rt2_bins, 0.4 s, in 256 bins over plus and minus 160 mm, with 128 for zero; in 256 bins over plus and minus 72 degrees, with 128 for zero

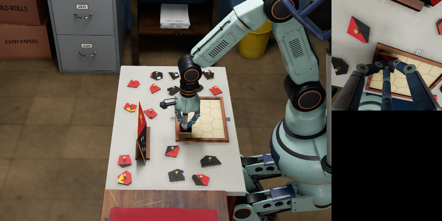R 399 39 52, 1 0 -100, -20 -98 0, 4, tips 0 -10 146, 9 5 146, -9 5 146. Base. Camera 486 1253 1178, -1 -75 -66, -100 0 1

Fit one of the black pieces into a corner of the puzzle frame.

0 129 128 117 128 128 126 255 128 128 128 128 128 128 128 128 128 128 128 128
